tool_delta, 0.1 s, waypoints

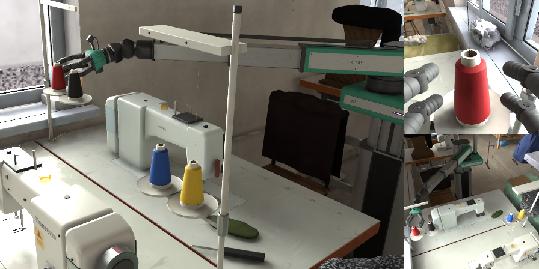R -477 432 1691, -85 25 -46, -48 0 88, 62, tips 19 -39 146, 18 39 147, -18 39 147, -18 -39 147. Camera 735, 2 37 93, 100 -4 0

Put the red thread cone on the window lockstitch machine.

R484500437501500500503t500499500i500502500m500502500r500498500
